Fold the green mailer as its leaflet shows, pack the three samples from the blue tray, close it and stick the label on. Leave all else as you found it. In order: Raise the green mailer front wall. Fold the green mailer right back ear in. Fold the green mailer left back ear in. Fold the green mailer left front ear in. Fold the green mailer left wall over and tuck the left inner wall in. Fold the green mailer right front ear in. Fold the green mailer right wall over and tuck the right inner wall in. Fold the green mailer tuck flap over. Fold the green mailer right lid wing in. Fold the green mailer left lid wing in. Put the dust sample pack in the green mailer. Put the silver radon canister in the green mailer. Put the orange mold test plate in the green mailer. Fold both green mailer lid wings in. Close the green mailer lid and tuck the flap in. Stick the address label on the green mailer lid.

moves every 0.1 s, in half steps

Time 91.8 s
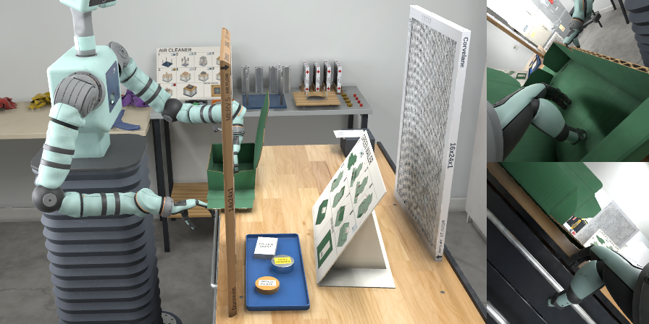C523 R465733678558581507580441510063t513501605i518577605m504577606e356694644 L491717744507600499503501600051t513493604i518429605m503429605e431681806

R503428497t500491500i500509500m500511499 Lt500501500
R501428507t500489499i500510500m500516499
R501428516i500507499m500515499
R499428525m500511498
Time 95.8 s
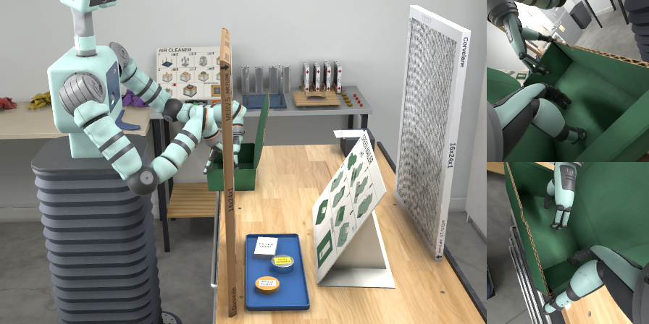C523 R478705706478596483587527542079t513493604i518584606m507586605e424687653 L491717744507600499503501600050t513492605i518428606m503429605e431681806

R511508485501470489500t500522503i499488502m497494500
R512508487499470490500t500523502i499488501m497492500 Lt501498500i500507500
R512510489499472490500t501520500i500491500m497492501
R512510489500472492500t501510499i500497499m497494501
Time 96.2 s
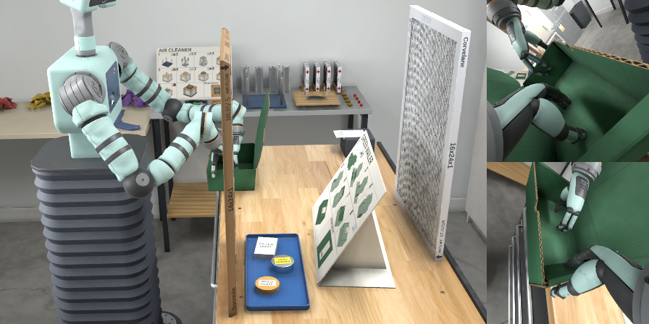C523 R480706704490598480576520561046t513517607i517569609m506581605e422686648 L491717744507600499503501600050t512492605i517429605m503429605e431681806

R511510488500470492500t500498500i500503499m497498501
R512512487499470490500t499488498i500505496m498488499
R513512488500470492500t499486498i500510494m498491499 Lt502498500
R513512491499470493500t499492498i500504493m498487499 Li501508500
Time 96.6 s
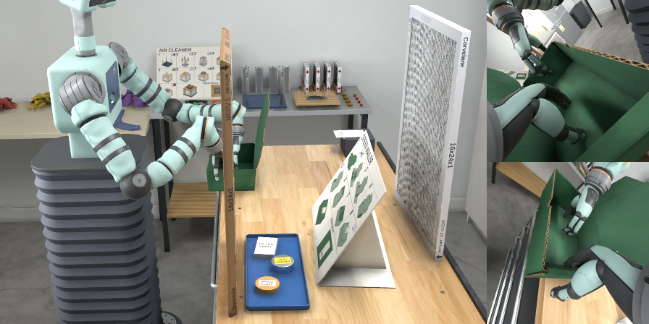C523 R482708703501598481561515578051t513511605i518572606m506577605e421685644 L491717744508600499503501600050t512492604i517428605m503429605e431681806

R515510492498472494500t500497499i500502497m498487499
R515510492499472496500t500501500i500495502m498496501e503496497
R515510492497472497500t500503500i500494503m498499501e503496500
R514508495497472497500t500507500i500492502m498498501
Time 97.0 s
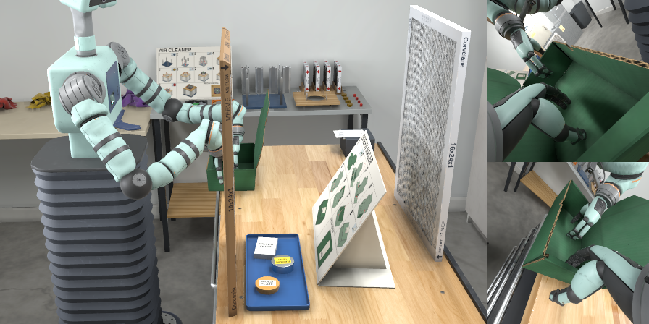C523 R484709703509598482542513590052t513509605i518571605m505575605e421684643 L491717744507600499503501600051t513492604i518429605m503429605e431681806

R511506498499470496500m499497500
R511506498499470496500 Li500508500
R510502494493474495500
R508496491491476492500
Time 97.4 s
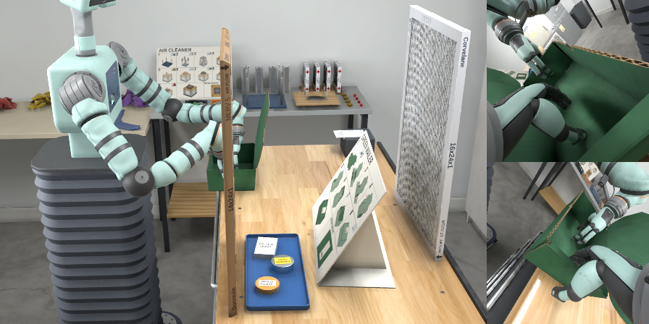C523 R486710702515597483522514596045t513514605i519570605m504573605e424682642 L491717744507600499503501600051t513493604i518429605m503429605e431681806

R506496492494482490500 Lt502496501
R505498493499490487500
R503500497505494485500 Li500509500
R503502500507494483500
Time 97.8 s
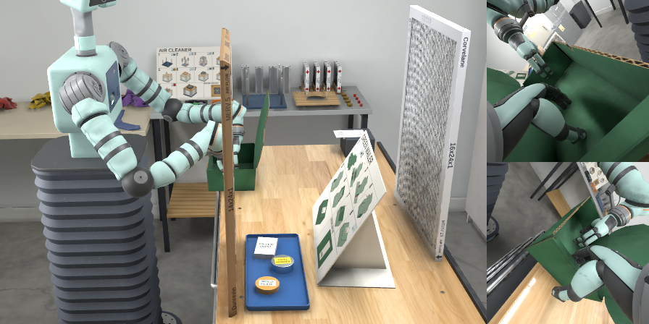C523 R487709702525596484514512598045t513515605i519572606m504573605e422682641 L491717744507600499503500600051t513493605i518429605m503429605e431681806

R503504503508494485500
R504502504509494484500 Lt502496500
R502502506509496484500t500504499i499491499m500497500
R502502506509496486500m500496500 Lt502495500
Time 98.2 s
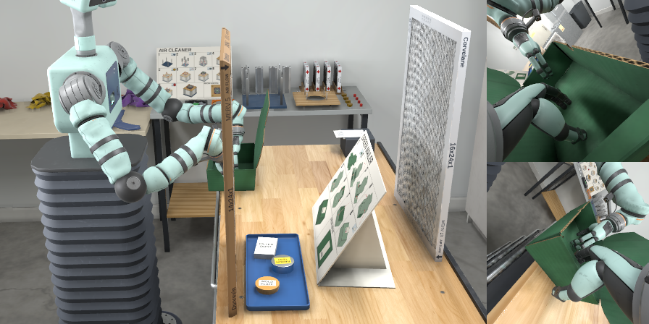C523 R487710703535593492511504599042t513515604i518567605m504572605e417686640 L491717744507600499503501600051t513493605i518430605m503429605e431681806

R502502506509494486500t500505499i499492499m500496500
R500502506509494486500t501506499i499492499m500496499
R501510504505496490500t501506499i500492499m500496499e477516507 Lt502494499i500508499
R503522503t500507499i500492499m500496500
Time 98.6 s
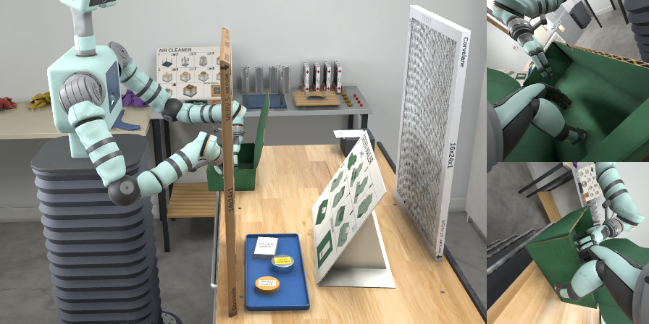C523 R487711704543590499507497600030t513522603i518562605m504566604e412689641 L491717744507600499503501600051t513493605i518430605m503429605e431681806

R501532501t500506499i500491499m500496500
R501536499t500506499i500490499m500496500
R503526497t501506499i500489499m500496500 Lt502494500
R502514496t501507499i500487498
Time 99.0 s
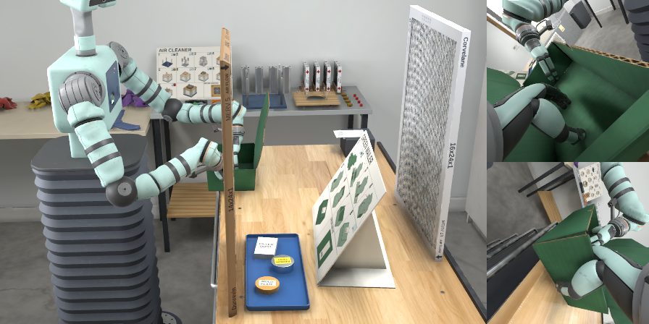C523 R487716705544590500507496600025t513526603i517562605m504563605e410690643 L491717744508600499503501600050t512492604i518429605m503429605e431681806

Rt502508498i500486497
Rt502509497m500497499
Rt502507498i500489498m500498499 Lt502494501i501508501
R503504497t500503500i500496500m500499500
R501496499497500503500t500499500i500501500m500501500
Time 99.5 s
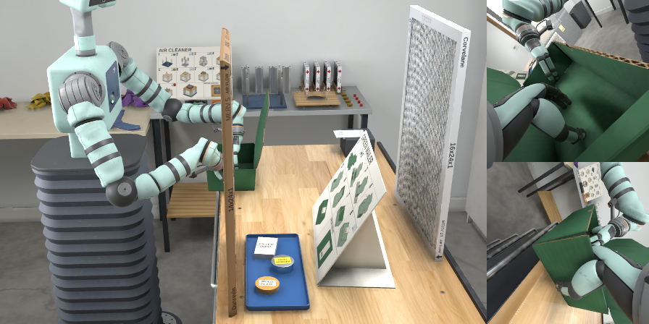C523 R487716705544590500507497600025t512525603i517562605m503562605e411690643 L491717744508600499503501600049t512492604i518430605m503429605e431681806

R505492503491502514500t500498500i500502500m500502500
R510490505483502526500t500500499i500499500m501500500 Li500507500
R509488508480502531500t500500499i500499500m500501500 Lt502494500i500506500
R509488510478502533500t500497500i500502500m500503500 Li500505500
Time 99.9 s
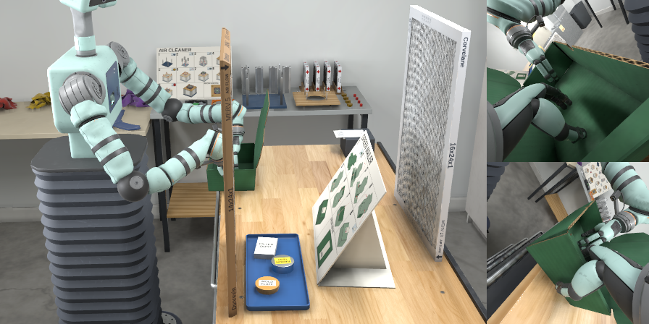C523 R488714706529595490508508599028t512524603i517564606m504564605e421685644 L491717744507600499503501600048t513491605i518432605m503430605e431681806

R509488510480504531500t500496501i500504500m500504500e564464526 Li500504500
R509490510480504529500t500499501i500501500m500501500e558466529 Lt501496500
R508492506485502522500e543472521 Lt500497500i500503500
R506494500491500514500t500497501i500501500m500498501 Lt500499500
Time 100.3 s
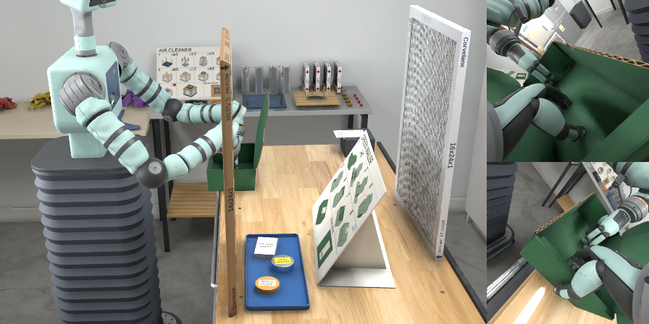C523 R489713707508597476507524597036t513519604i517568606m504567605e433678649 L491717744507600499503501600046t514489605i518432605m503430605e431681806

R501496499t501505499i500495499m500498500 Lt499499500i500502500
R500496497t502517496i500488498m500494499 Lt499500500
R500496494t501512498i500492499m500496499 Lt499501500i499502500
R500496494t500510498i500493499m500496499 Lt498501500
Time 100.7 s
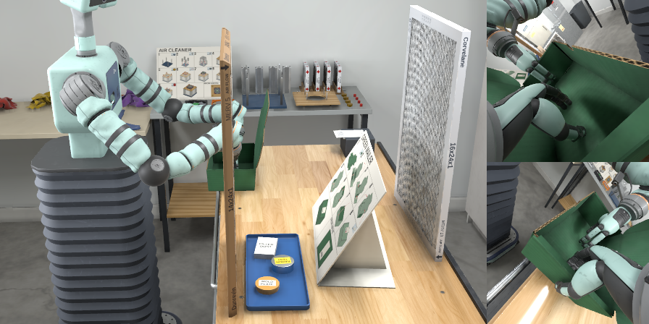C523 R489712706506597474506525597025t513525603i517562605m504563605e434677649 L491717744507600499503501600046t514489604i518432605m503430605e431681806

R500498497t500510497i500493499m500496499 Lt498502501i499501501
R500496497499500501500t501510497i500491498m500495499 Li500500501
R502496496t501511497i500490498m500494499
R502496496t501511497i500489498 Lt498504500
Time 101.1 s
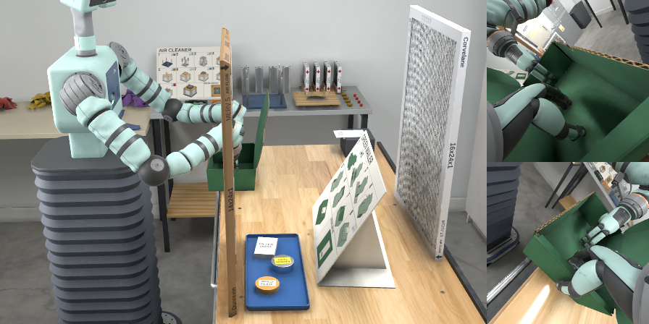C523 R489712705505596474506525597024t513527603i517562605m504564605e434676648 L491717744507600499503501600045t514488605i518431606m503430605e431681806

Rt501512496m500493499 Li500499500
R500494497t501512496i500488498m500492498 Lt497506500
R502494496t501513495i500487497 Lt497506500
R502494496t501514495i500485497m500490498 Lt497507499
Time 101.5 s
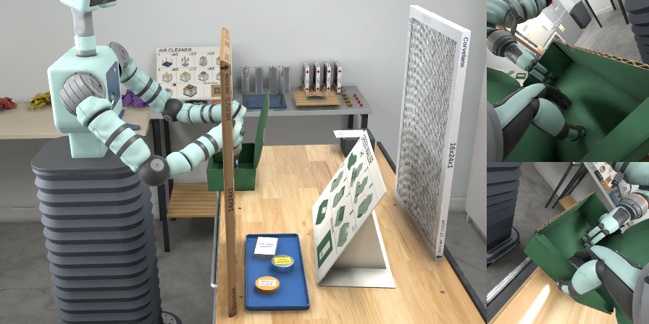C523 R489712705505596474506525596021t513529603i518562605m504563605e434676648 L491717744507600499503500600045t514488605i518431605m503430605e431681806

Rt501515495i499485497 Lt497508499i500498500
Rt501515494i499484496m500490497
Rt501516493i499484495m500490497 Lt498506500
Rt501518492i500484495m500491497 Li499497500
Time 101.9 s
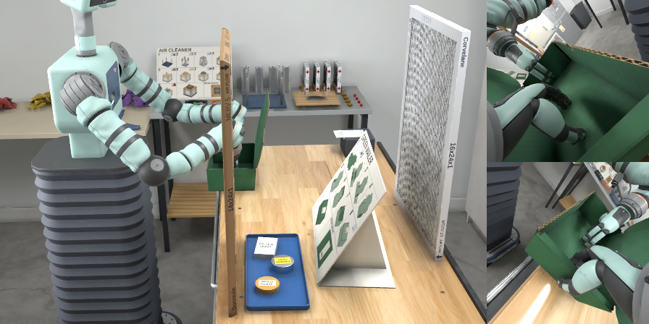C523 R489712704505596474506526596014t513532602i517557605m504558604e434676648 L491717744507600499503501600049t513492604i518431605m503430605e431681806

Rt502518492
Rt502519492i500486496m500493498
Rt502519491i500487496m500493498 Li500495501
Rt502520490i499487495m500494498
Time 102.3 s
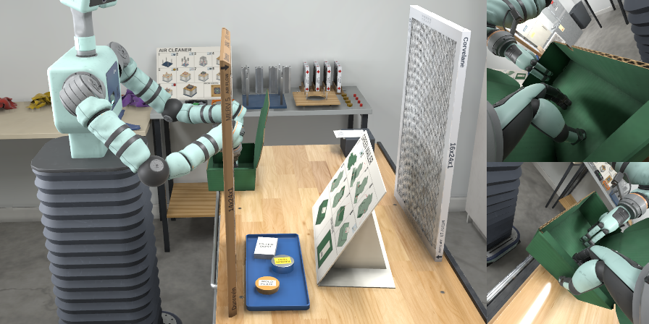C523 R489712704505596474506526596006t513535602i518552604m504553603e434676647 L491717744507600499503501600049t512493604i517432605m503430605e431681806

R500494506504500499500t502522489i499486495m500493498 Li500494501
R500494503517498498500t503523488i499485495 Li500494501
R500494500527498497500t503525487m500493498 Lt499503500i500494501
R499496499530498495500t503527485i500484493m501492497 Li500493501
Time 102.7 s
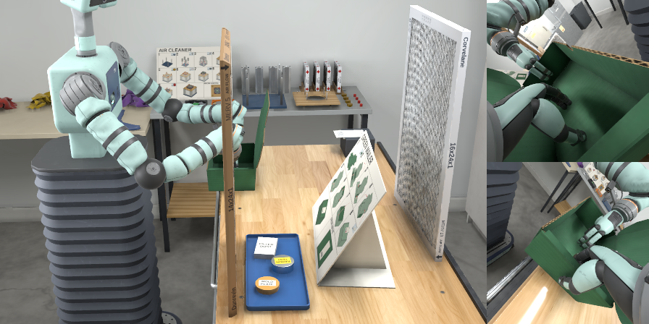C523 R489711704507599485506515599005t513534603i517551604m503552604e430678646 L491717744507600498503501600051t511495604i518431605m503430605e431681807

R499496499530498495500t504528484i500483492m501491496 Lt500501500
R499496499530498495500t504528484i499482492m501490496 Li500493500
R499496499526498496500t504529483i499481491 Lt501500501i500492500
R499496501514500498500 Lt501499501
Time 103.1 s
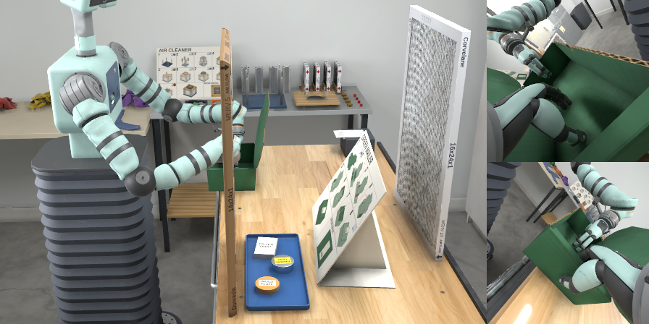C523 R489712703511599506504493600004t512535602i513551604m504552604e424683644 L491717744507600498503502600052t511495604i518431606m503430605e431681807

Rt505530482i504480491m500489495
R503496503 Lt502499500
Lt502498500
R503496503501500499500t506530481i503479490m500489494 Li500492499
hold
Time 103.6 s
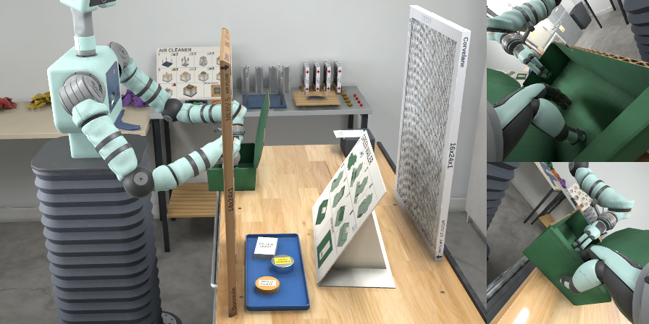C523 R489712703511599508504491600003t511536602i515551604m503552604e423683644 L491717744507600499503501600051t511494605i518430606m503430605e431681807

Lt503497500
Li500492500
R498498504499500496500t503526486i497483493m501490496
R494502505497502484500t501520491i497488495m501493497 Lt503496500
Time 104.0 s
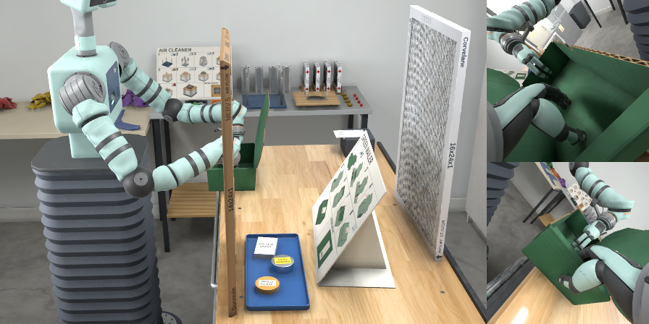C523 R489712703513599508504492600003t513535603i518551604m503552604e423683644 L491717744507600499503500600051t512494605i518429605m503430605e431681807

R494504505494504476500t501514494i499492497m500495498e463526506
R494508505493506471500t501511496i501494498m500496498 Lt504496500
R494510505492506470500t501509497i501495498m500497498
R496514504493504471500t501508497i501497499 Lt504495500
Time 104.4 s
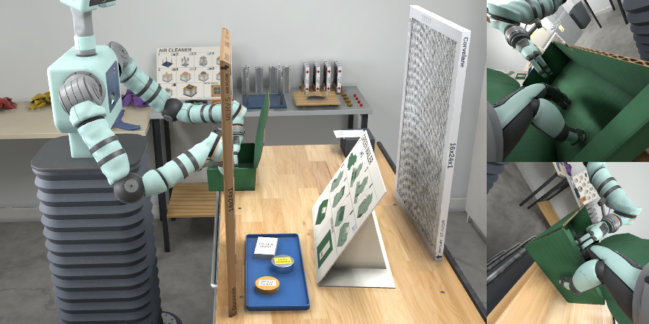C523 R488712704533594502507495600005t511534603i517551604m503552604e415689644 L491717745507600499503501600051t511493604i518429605m503430605e431681807

R496518504494504476500t502507498i501498500m500498499
R498526504497502487500t503507498i500499500 Lt505495500
R500532503499500496500t504507498m500499500
R501528501t504507498i499500500 Li500494501
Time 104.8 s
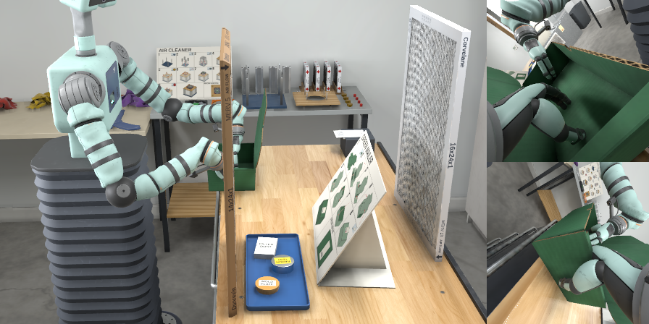C523 R488715704544590499508497600006t510532604i518550604m503551604e409692646 L491717745508600499503501600050t512492604i517429605m503430605e431681807

R501526501i500499499
hold
Rm500500501 Li501494500
R501522499m500501500
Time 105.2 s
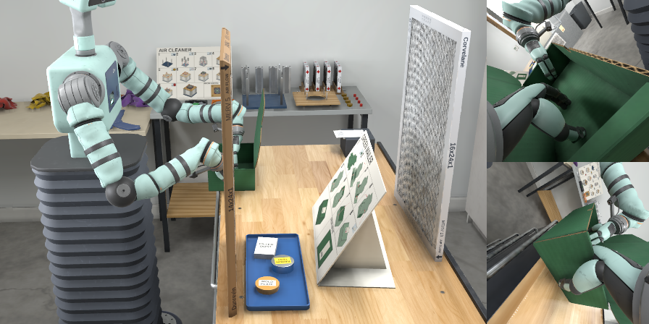C523 R488716704543590499509497600007t510531604i518550604m503551604e410692646 L491717745508600498503501600048t514490604i517429606m503430605e431681807

Rt504508498 Lt502499501i502494500
R503518500t502505499
R503506500t500501500m500499500
R501492499t500499500i500501500m500500501 Lt501500500i502494499
R503474500i500502500m500502500e501500499 Li502494499
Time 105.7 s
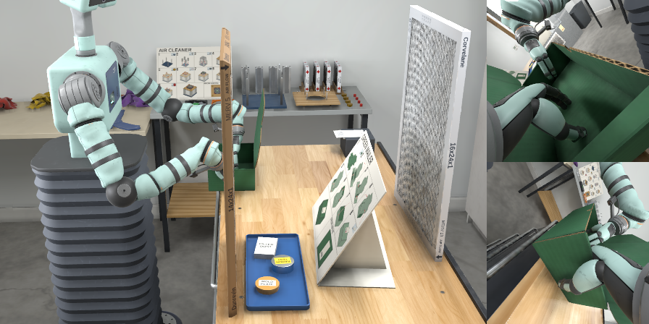C523 R488715704543590499508497600008t510530604i518550604m503551604e410691645 L491717744507600499503501600048t515491605i518429606m503430605e431681807

R503450500t500498499i500503500m500503500e512494495
R500428500t500497500i500503500m500503500e523482487 Lt499500500
R503420500504502502500t501490500i500509501m500507501e533476486
R510428505512510511500t502485501i500515502m500513501 Lt498500500
